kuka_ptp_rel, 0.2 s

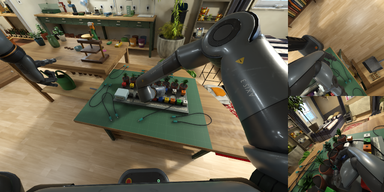R joints 114 26 -128 91 -115 72 35, 635 -107 68, 86 9 -50, -1 -98 -21, 5, tips 16 31 107, 25 60 110, 6 45 63, -14 43 57. L joints 67 111 -62 97 -65 75 -8, 534 418 258, 80 -21 -57, 57 -7 82, 71, tips 17 13 122, 29 -105 123, 6 -43 75, -13 -40 67. Torso joints 512. Base. Head -1 47. Camera 130 -2 526, 68 -2 -74, -3 -100 0

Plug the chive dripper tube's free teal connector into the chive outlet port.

R: PTP_REL {A1 2.24, A2 1.78, A3 0.49, A4 2.40, A5 0.91, A6 0.62, A7 -0.71}
R: GRIP(6.1)
R: SET_thumb({thumb_x 0.5, thumb_y 1.3, thumb_z -0.1})
R: SET_index({index_x 0.2, index_y 1.8, index_z 0.0})
R: SET_middle({middle_x 0.0, middle_y -0.6, middle_z 4.5})
R: SET_ring({ring_x -0.1, ring_y -1.2, ring_z 5.1})
L: GRIP(70.9)
